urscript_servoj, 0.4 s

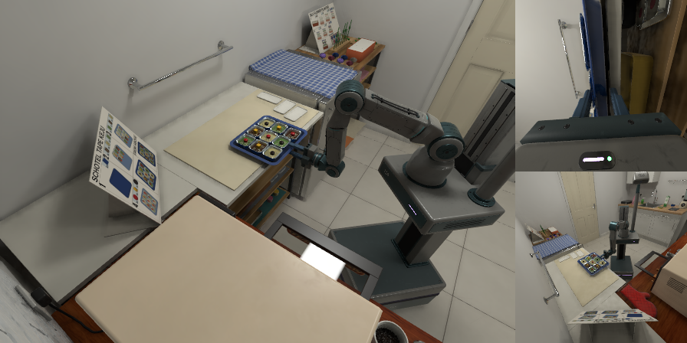R joints 23 66 -4 124 20 -98 96, 521 -311 18, 72 -70 0, -1 -1 -100, 35. Torso joints 499. Base. Camera 888 704 872, -15 -71 -69, -98 17 3
servoj([0.4022, 1.1513, -0.0694, 2.1663, 0.3465, -1.7144, 1.6797])
rq_move(174)
set_torso([0.499])
set_base([0.000, 0.000, 0.0000])

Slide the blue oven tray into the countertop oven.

servoj([0.4012, 1.1505, -0.0683, 2.1666, 0.3478, -1.7150, 1.6788])
rq_move(255)
